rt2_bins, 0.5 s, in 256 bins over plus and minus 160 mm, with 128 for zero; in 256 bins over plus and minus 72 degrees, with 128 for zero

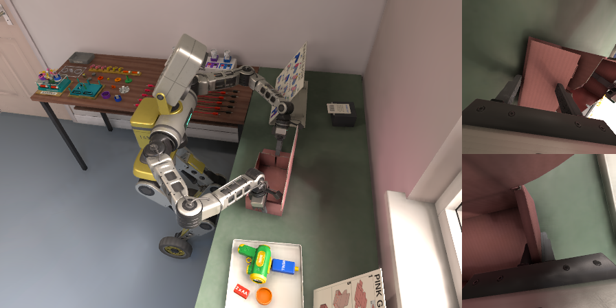R 474 -230 789, 22 -1 -98, -7 -100 -1, 10. L 499 90 803, -5 -56 -83, -6 -83 56, 69. Base. Camera 529 -945 1942, -17 64 -75, 98 20 -5

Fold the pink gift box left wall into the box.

0 128 128 128 128 128 128 238 126 104 160 127 128 128 124 128 128 128
